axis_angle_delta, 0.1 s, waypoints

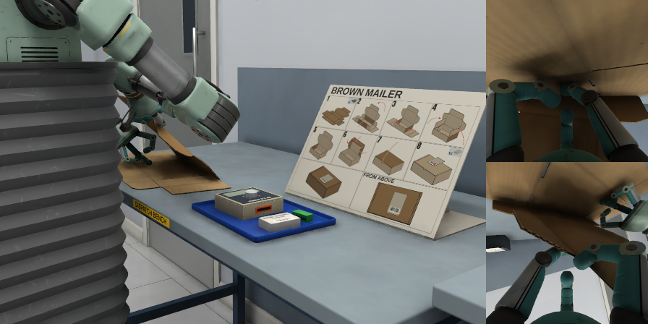R 416 54 961, 71 34 -61, 7 84 54, 10, tips 0 0 147, 17 9 107, -17 10 108. L 494 241 811, 43 -50 -75, 36 86 -37, 12, tips 0 -5 143, 16 -9 108, -16 -10 108. Base. Camera -382 -1072 1125, 69 70 -20, 71 -70 0

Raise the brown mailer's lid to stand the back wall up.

right position: 0.2 0.2 -0.2; rotation: -0.30 0.87 -0.39 0.2; gripper: 1.0; thumb: 0.0 0.0 0.0; index: 0.0 0.0 0.2; middle: 0.0 -0.1 0.0
left position: -0.3 0.2 -2.1; rotation: 0.65 0.74 -0.16 2.0; gripper: 3.3; thumb: 0.0 4.2 1.4; index: 0.0 0.1 0.1; middle: 0.0 0.0 0.1
base: 0.0 0.0 0.0
